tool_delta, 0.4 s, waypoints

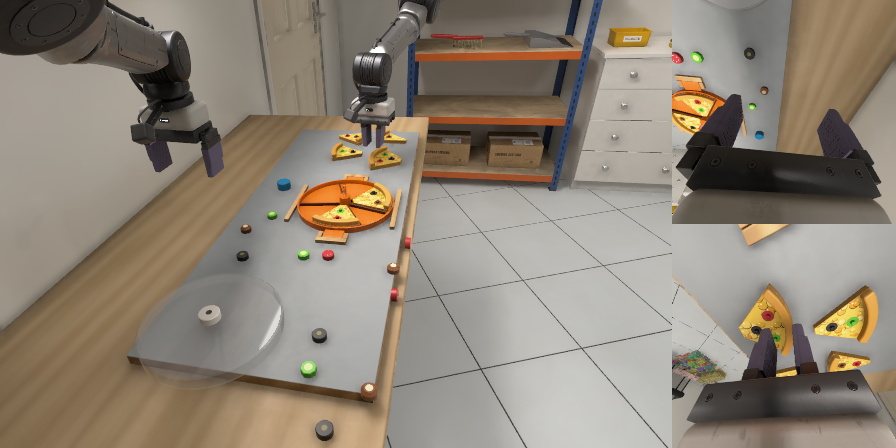R 69 417 1023, 0 100 0, -92 0 40, 23. L -272 297 672, 0 100 1, -95 0 30, 94. Base. Camera 495, -3 54 84, 100 6 0

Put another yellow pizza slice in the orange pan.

R494504513500500500500 L502500500500500500500 B500500500
